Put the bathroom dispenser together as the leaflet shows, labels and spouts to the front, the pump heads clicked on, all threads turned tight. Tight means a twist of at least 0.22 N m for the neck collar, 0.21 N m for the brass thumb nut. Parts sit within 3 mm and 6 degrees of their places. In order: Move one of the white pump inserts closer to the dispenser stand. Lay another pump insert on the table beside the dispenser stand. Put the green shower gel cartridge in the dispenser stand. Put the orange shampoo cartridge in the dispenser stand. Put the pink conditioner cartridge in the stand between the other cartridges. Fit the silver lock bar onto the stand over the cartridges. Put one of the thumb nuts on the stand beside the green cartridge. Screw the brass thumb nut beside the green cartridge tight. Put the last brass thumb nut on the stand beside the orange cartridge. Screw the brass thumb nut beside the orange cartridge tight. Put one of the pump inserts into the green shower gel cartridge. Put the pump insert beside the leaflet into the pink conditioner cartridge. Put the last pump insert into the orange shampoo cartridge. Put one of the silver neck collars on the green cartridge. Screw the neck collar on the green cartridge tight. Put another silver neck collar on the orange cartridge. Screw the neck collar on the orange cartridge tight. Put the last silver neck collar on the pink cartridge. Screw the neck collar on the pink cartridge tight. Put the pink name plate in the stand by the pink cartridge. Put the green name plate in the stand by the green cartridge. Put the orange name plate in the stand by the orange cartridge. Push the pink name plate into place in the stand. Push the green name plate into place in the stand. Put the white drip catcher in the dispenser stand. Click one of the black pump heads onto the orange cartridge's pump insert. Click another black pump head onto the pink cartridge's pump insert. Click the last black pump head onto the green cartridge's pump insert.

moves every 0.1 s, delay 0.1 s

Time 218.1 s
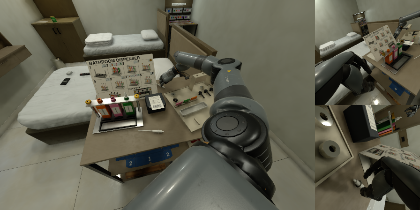C548 R512632423474587543415501447014t517525624i525567625m506544575r487540567e564556339 L351568292538593502485508401012t517474624i525433625m506456575r487460566e379549200 E462548

L484500490502500503500
L494500496
L499500500500500500500
hold
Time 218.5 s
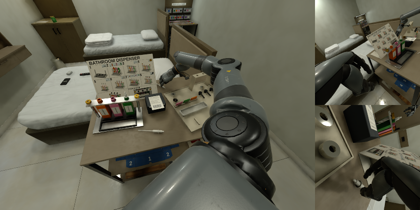C548 R512632423474587543415501447014t517525624i525567625m506544575r487540567e564556339 L342568286534594505485511402012t517474624i525433625m506456575r487460566e379549199 E462548

L501500500
hold
hold
hold
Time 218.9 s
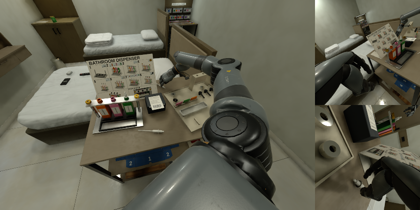C548 R512632423474587543415501447014t517525624i525567625m506544575r487540567e564556339 L343568286534594505485511402012t517474624i525433625m506456575r487460566e379549199 E462548

R499508500
R499516500499501500500e495513501
R499517500e496515500
R500514500e497512500
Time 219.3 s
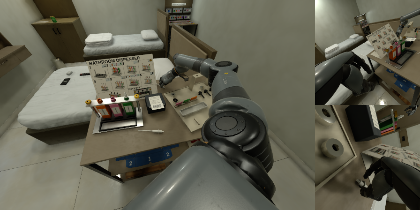C548 R512637423475587542415501448014t517525624i525567625m506544575r487540567e562559339 L343569286534594505485511402012t517474624i525433625m506456575r487460566e379549199 E462548

R500508500
hold
hold
hold
Rt500504500i500496500
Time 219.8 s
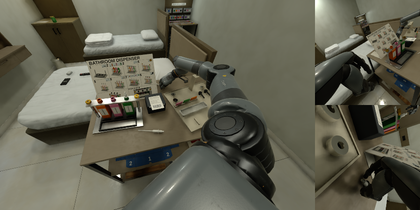C548 R512639423474587542415501448014t517525624i525567625m506544575r487540567e561562339 L343568286534594505485511402012t517474624i525433625m506456575r487460566e379549199 E462548

Rt500506500i499494500
Rt500506500
Rt500506500i499494500
Rt500506500i499494500
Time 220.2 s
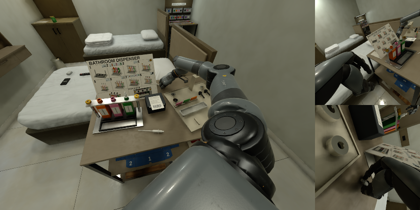C548 R512639423475587542415501448005t517531624i525562625m506544575r487540567e561562339 L343568286534594505485511402012t517474624i525433625m506456575r487460566e379549199 E462548

Rt500505500i499494500
Rt500502499i500496499
Rt501507498i499492497m500500498r500500499
Rt502512496i499488495m500499497r500500497
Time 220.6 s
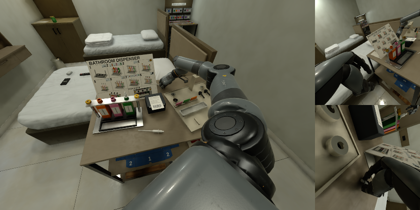C548 R512639423475587542415501448001t516533624i524558626m506544575r487540567e561562339 L343568286534594505485511402012t517474624i525433625m506456575r487460566e379549199 E462548

Rt501510497i499491497
R500498500t502508498i500493498m500500497r500500497
R500489500m500500497r500500497
R500479500t502507498i499492497m500500497r500500497
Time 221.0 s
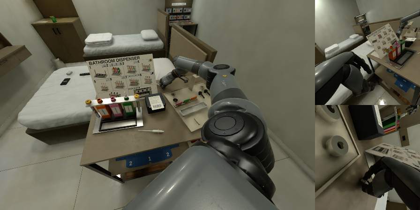C548 R512639423475587542415501448000t516535624i524558625m506543572r487540563e561562339 L343568286534594505485511402012t517474624i525433625m506456575r487460566e379549198 E462548

R500474500m500500497r500500497
R500471499
R500462500i499493497m500500497r500501497
R500453500
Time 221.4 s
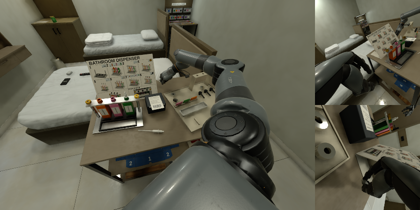C548 R512627423475587542415501448000t516534624i524558625m506543569r487540560e565557338 L343568286534594505485511402012t517474624i525433625m506456575r487460566e379549199 E462548

R501445500m500500497e509474495
R500441499
R500440500m500501498r500501499
R500440500500500500500
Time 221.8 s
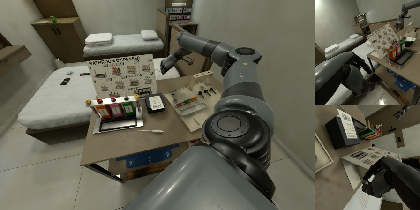C548 R512602423475587543415501448000t516535624i524558625m506543565r487541558e570546336 L343569286534594505485511402012t517474624i525433625m506456575r487460566e379549199 E462548

R500440500
R499441499e497482497
R495442495e497481496
R489444489501499499500
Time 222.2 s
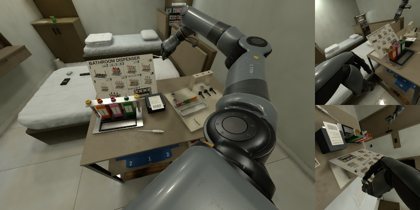C548 R512576423475587543415501448000t516535624i524558625m506544565r487542557e570538335 L343569286534594505485511402012t517474624i525433625m506456575r487460566e379549198 E462548

R481454482502494494500
R476466478502488487500
R470478474503483481500i499492497
R466487471504480478500
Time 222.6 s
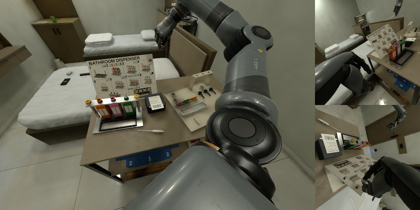C548 R503557415481588543423514438000t516535624i524558625m506544565r487542557e566532335 L343568286534594505485511402012t517474624i525433625m506456575r487460566e378549199 E462548

R465494469504479477500t503510497i499490497m500501499
R465498469504480477500t503511496i499489496r500501499e469490507
R465500468504480477500t503513496i499487495e468491505
R466500468504479476500t502507498i499492497e463492505
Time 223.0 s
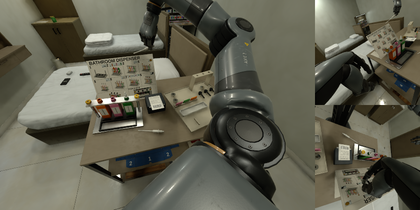C548 R489555401499589546455540420000t516535623i524558625m506545564r486543557e554529339 L343569286534594505485511402012t517474624i525433625m506456575r487460566e379549198 E462548

R466501468504479476500t503506498e461492503
R465501468504480477500r500500501e460486499
R464501467504480477500t503507498e459479493
R465501466504480477500e456477489
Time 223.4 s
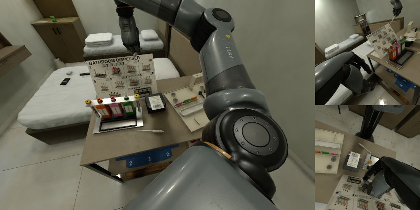C548 R474554387515583553500554416001t517534623i524557625m506545564r486543557e538524339 L343568286534594505485511402012t517474624i525433625m506456575r487460566e379549198 E462548

R465501465503480477500t502509498e453476483
R464501465503480477500t502510498i499491497e450474475
R465501466504479477500t502512497i499489496r500500499e448473467
R466502466504479477500t503513496i499488495e448477461
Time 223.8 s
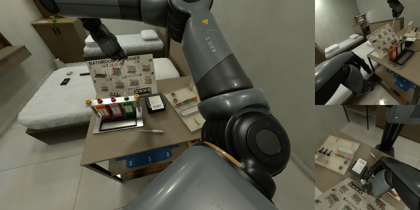C548 R459554372524573564544550426000t516534623i524558625m506545564r486543557e517513331 L343569286534594505485511402012t517474624i525433625m506456575r487460566e379549198 E462548

R466501465504480477500t503514495i499486494e447484456
R467503466504481478500t504515495i499484494e450491453
R470513469504482480500t504513496i499487495e457502460
R474523474503485484500t504511497i499488496e466511471
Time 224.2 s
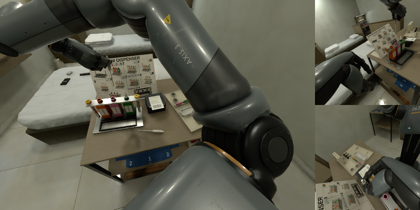C548 R444555358526559576579533448000t516535623i524557625m506545564r486543556e495506313 L343569286534594505485511402012t517474624i525433625m506456575r487460566e379549199 E462548

R484528485502492491500t503506498i499493497e478514486
R494528494t503508498i499491497e489512497
R499518499t502507498i499493497
hold
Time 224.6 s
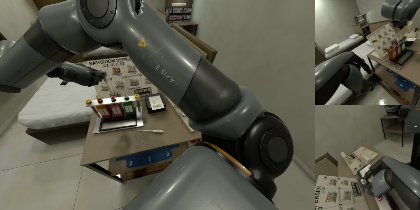C548 R438566352525554580587524457001t516534623i524558625m506545564r486543556e484511305 L343569286534594505485511402012t517474624i525433625m506456575r487460566e379549199 E462548

Rr500500501
hold
hold
hold
R501501500500500501500
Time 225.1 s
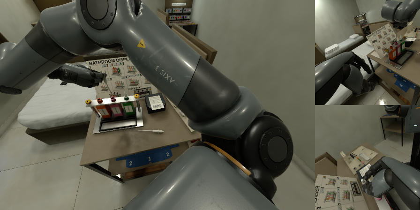C548 R438567352525554580587524457001t516534623i524558625m506545564r486543557e484511305 L343568286534594505485511402012t517474624i525433625m506456575r487460566e379549199 E462548

R500501500500500502500
R500501500500500502500
R500502501500500502500
R500506501
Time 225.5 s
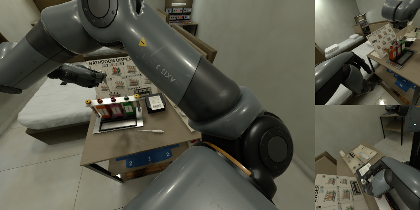C548 R438567352523555580586526457001t516534623i524558625m506545564r486543557e484511305 L343568286534594505485511402012t517474624i525433625m506456575r487460566e379549199 E462548

R501510500
R501511500
R500510500
R500506500
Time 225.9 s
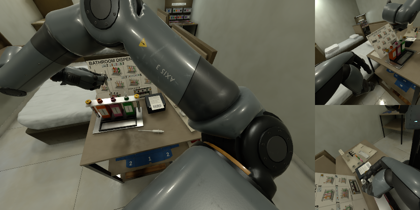C548 R438571352523555580586527457001t516534623i524558625m506545564r486543557e484512306 L343568286534594505485511402012t517474624i525433625m506456575r487460566e379549199 E462548

R500502500
hold
hold
R500511499
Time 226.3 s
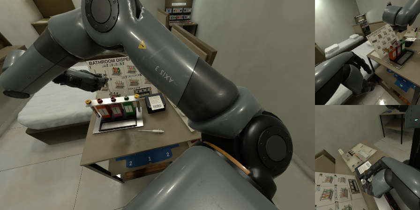C548 R438572353523555580586527457001t516534623i524558625m506545564r486543557e484513307 L343568286534594505485511402012t517474624i525433625m506456575r487460566e379549199 E462548

R500524499e495509501
R501531500e494512501
R501533501e494514503
R501531500e494514502
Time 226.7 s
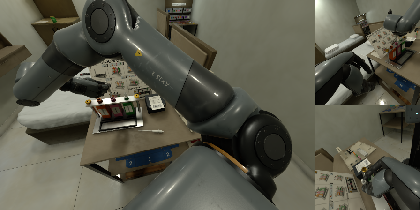C548 R438583352523555580586527457001t516534623i524558625m506545564r486543557e482516307 L343568286534594505485511402012t517474624i525433625m506456575r487460566e379549199 E462548

R501527500500500501500
R500521499t503507498
R500515499
R500513500
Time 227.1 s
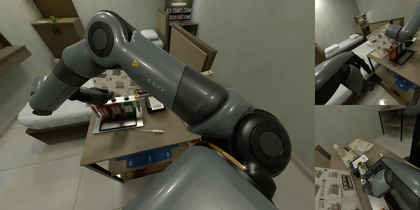C548 R438594352523555580586527457001t517534623i524558625m506545564r486543557e480522308 L343568286534594505485511402012t517474624i525433625m506456575r487460566e379549199 E462548

R500512500m500499501
R501512500
R501512500
R500507500
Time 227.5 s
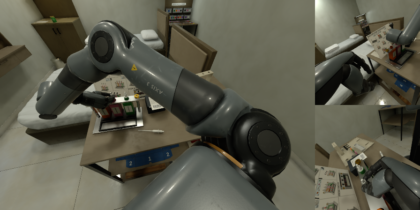C548 R438600352522555580586528457000t517534623i524558625m506544564r486543557e479526309 L343568286534594505485511402012t517474624i525433625m506456575r487460566e379549199 E462548

R500502500
hold
hold
Rt501504499i500496499
Rt500501500i500500501
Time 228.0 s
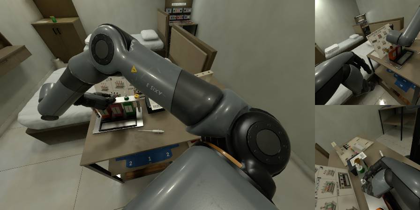C548 R438601352522555580586528457000t517534623i524558625m506544565r486543557e479527309 L343568286534594505485511402012t517474624i525433625m506456575r487460566e379549199 E462548

Rt500499500i500501500
Rt500498500i500502500
Rt500498500i500502499
Rt500497500i500503500
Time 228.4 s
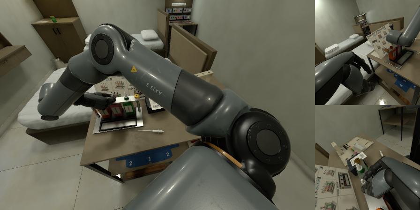C548 R438601352522555580586528457003t517532624i525560625m506544565r486543557e479527309 L343568286534594505485511402012t517474624i525433625m506456575r487460566e379549199 E462548

Rt500494500i500507500m500499504r500499503
Rt500494500m500500506r500499505
Rm500500506r500499505
Rm500500506r500499505
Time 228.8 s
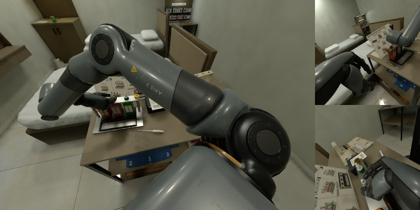C548 R438601352522555580586528457012t517527624i525566625m506544569r487542561e479527309 L343568286534594505485511402012t517474624i525433625m506456575r487460566e379549199 E462548

Rm500500505r500499504
Rr500499504
hold
hold
hold
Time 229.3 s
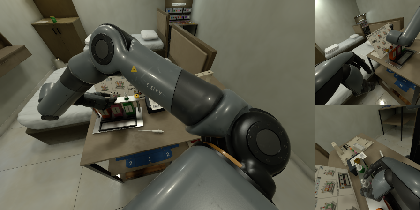C548 R438601352522555580586528457013t517526624i525567625m506544575r487541567e479527309 L343568286534594505485511402012t517474624i525433625m506456575r487460566e379549199 E462548

hold
R500494499
R499484498e501490496
R496481491498502503500e502487495
R491484480494507507500e502490496
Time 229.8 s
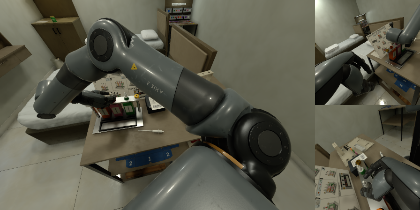C548 R437596351522556580586528457013t517526624i525567625m506544575r487541567e479525309 L343569286534594505485511402012t517474624i525433625m506456575r487460566e379549198 E462548

R491489468490512512500e506487500
R497494458487516517500e515479507
R513497459485519520500e532468516
R536497467485520520500e553460526
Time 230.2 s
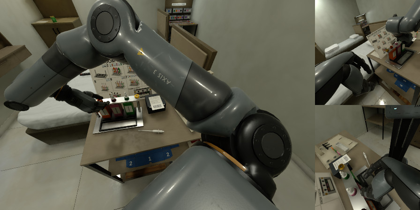C548 R436594336523572565569536437013t517526624i525567625m506544575r487541567e483518309 L343569286534594505485511402012t517474624i525433625m506456575r487460566e379549199 E462548

R552498475484520520500e570461531
R558502480483519521500e580470529
R558510484484519520500e588489532
R557519489484520519500e592507531
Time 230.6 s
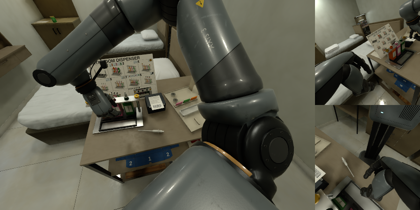C548 R457594325513590541535535413013t517526624i525567625m506544575r487541567e510502320 L343568286534594505485511402012t517474624i525433625m506456575r487460566e378549199 E462548

R555527495484520519500e594524526
R552534499484519519500e592535516
R550538502485518519500e585539502
R548540503485518519500e581543489
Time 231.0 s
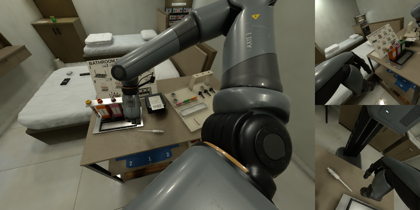C548 R480608321493598517500517401013t517526624i525567625m506544575r487541567e551511331 L343569286534594505485511402012t517474624i525433625m506456575r487460566e379549198 E462548

R546540503486518518500e574544479
R546539504486518518500e562537471
R540535504488515515500
R530529503492511511500
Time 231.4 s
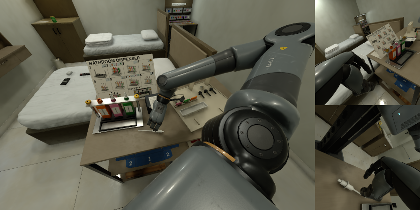C548 R499625322468595501471491405013t517526624i525567625m506544575r487541567e583528323 L343568286534594505485511402012t517474624i525433625m506456575r487460566e378549199 E462548

R517519503496507506500
R506508502
hold
R500499499500500500500
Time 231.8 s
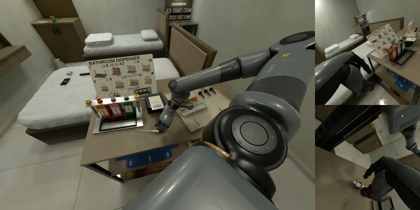C548 R505631323460592499464483408013t517526624i525567625m506544575r487541567e588532319 L343569286534594505485511402012t517474624i525433625m506456575r487460566e379549198 E462548

hold
R500500500
hold
hold
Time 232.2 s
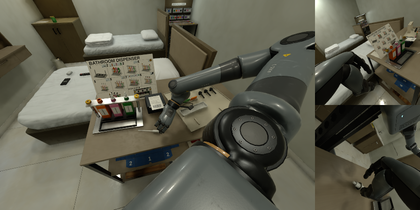C548 R505631323460592499464483408013t517526624i525567625m506544575r487541567e588532319 L343568286534594505485511402012t517474624i525433625m506456575r487460566e378549199 E462548

hold
hold
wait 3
R499508499500500499500
R499515499499500498500
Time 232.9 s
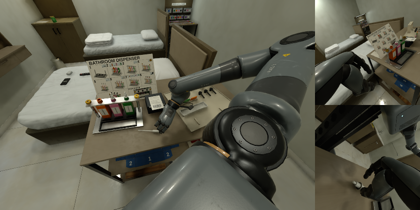C548 R505631323460592499464483408013t517526624i525567625m506544575r487541567e588532319 L343568286534594505485511402012t517474624i525433625m506456575r487460566e379549199 E462548

R500517499e491504511
R500514500
R501508500
hold
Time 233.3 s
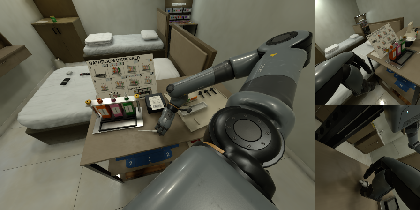C548 R505638322462592498464483408013t517526624i525567625m506544575r487541567e584533323 L343569286534594505485511402012t517474624i525433625m506456575r487460566e379549198 E462548

hold
hold
Rt500503500i500497500
Rt500505500i499495500
Rt500505500i499495500
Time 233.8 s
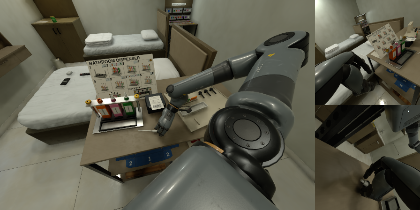C548 R505639322462592498464483408013t517526624i525567625m506544575r487541567e584533324 L343569286534594505485511402012t517474624i525433625m506456575r487460566e379549199 E462548

Rt500505500i499494500
Rt500504500i499494500
Rt500504500i499494500
Rt500504500i499494500
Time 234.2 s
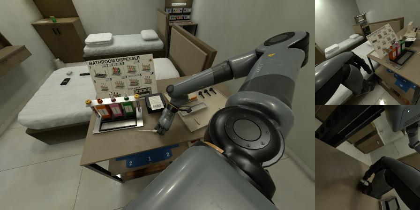C548 R505639322462592498464483408003t517532624i525560625m506544575r487541567e584533324 L343568286534594505485511402012t517474624i525433625m506456575r487460566e379549199 E462548

Rt501503499i500496498
Rt501508497i499491496m500500498r500500498
Rt502514495i499486493m500500497r500500497
R500498500t502516495i499485494
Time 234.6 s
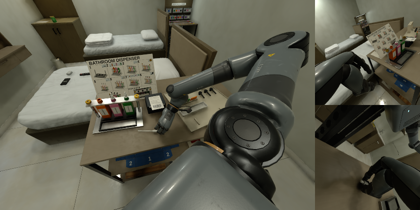C548 R505639322462592498464483408001t516533624i524557625m506544574r487541566e584533324 L343568286534594505485511402012t517474624i525433625m506456575r487460566e379549199 E462548

R500490500m500500497r500500497
R500481499t504515495m500500497r500500497
R498476500501499500500m500500497
R493474502502498498500m500500497r500500497
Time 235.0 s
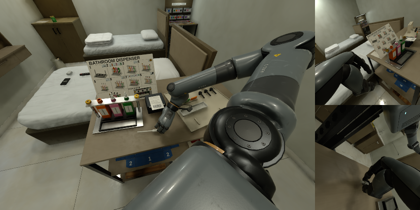C548 R505634322462592498464483408000t515534623i524556625m506544570r487541562e587532321 L343569286534594505485511402012t517474624i525433625m506456575r487460566e379549198 E462548

R483472505507492493500
R472469507511486489500m500500497r500500497
R464465508514483486500
R461463509515482484500m500500497r500501498
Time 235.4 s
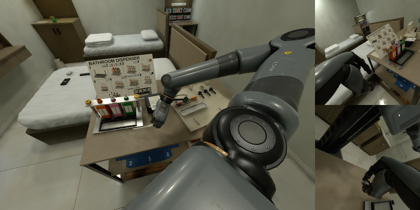C548 R498622324470595503474495403000t515535623i524556625m506544567r487541559e585530322 L343568286534594505485511402012t517474624i525433625m506456575r487460566e378549199 E462548

R460463509516481484500e444476527
R460463509516481484500e438473521
R461462509516481484500t505514496m500501498r500501499e436474514
R462463508516481484500e436476506
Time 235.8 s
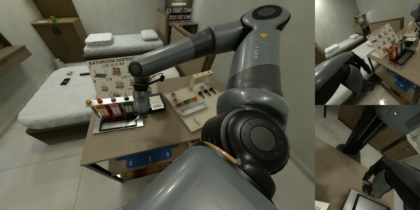C548 R481605330491597522505522403000t515535623i524557625m506544565r487542557e562520333 L343568286534594505485511402012t517474624i525433625m506456575r487460566e379549198 E462548

R463463508516481484500e436478499
R464464508516481484500e437482493
R464465508517481484500e439484487
R463466508517481484500e441488482
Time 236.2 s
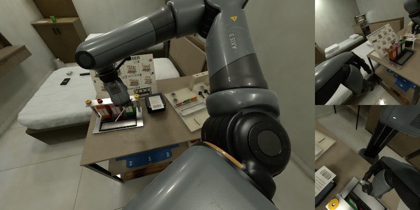C548 R465589335505590544540539417000t516534623i524556625m506545563r486543557e533511333 L343569286534594505485511402012t517474624i525433625m506456575r487460566e379549198 E462548

R460469510517482484500e442493478
R458473511516481484500e442497474
R456479512516481484500e442496465
R455485513517481484500e443497454
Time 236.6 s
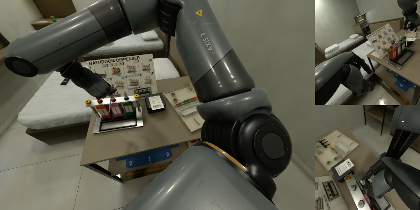C548 R448574340509574567571542443000t516534623i524556625m506545563r486543557e508508324 L343568286534594505485511402012t517474624i525433625m506456575r487460566e379549199 E462548

R454490514517481484500e446505451
R456493514516482485500e455516461
R464496512513485488500e468521475
R475499510509489491500
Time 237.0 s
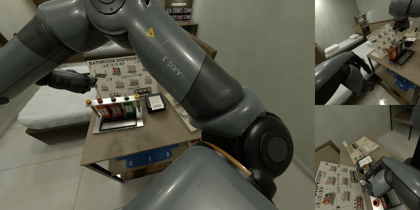C548 R428568346504554584591532475000t516534623i524556625m506545563r486543557e484510305 L343569286534594505485511402012t517474624i525433625m506456575r487460566e379549199 E462548

R488501507505493495500
R497501503
hold
hold
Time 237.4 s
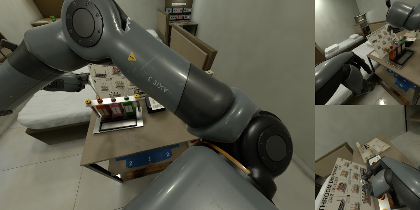C548 R420567348499546589596525488000t516534623i524556625m506545563r486543557e479516301 L343568286534594505485511402012t517474624i525433625m506456575r487460566e379549198 E462548

hold
hold
hold
R501501500501500502500
R502501500501500504500
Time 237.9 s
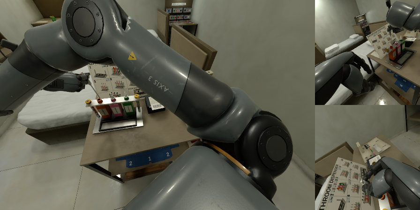C548 R420567349499546589596525488000t516534623i524556625m506545563r486543557e479516301 L343568286534594505485511402012t517474624i525433625m506456575r487460566e379549199 E462548

R502501500501500504500
R501501500501500504500t506515495i499485493
R501501500500500504500
R501502501500500504500
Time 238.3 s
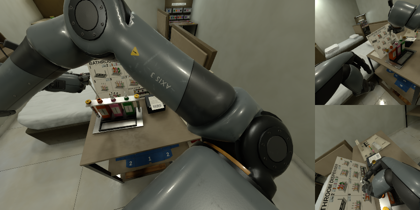C548 R420567349496544590594531489000t516534623i524556625m506545563r486543557e480514302 L343568286534594505485511402012t517474624i525433625m506456575r487460566e379549199 E462548

R501506501
R500509500
R500511500
R500510500
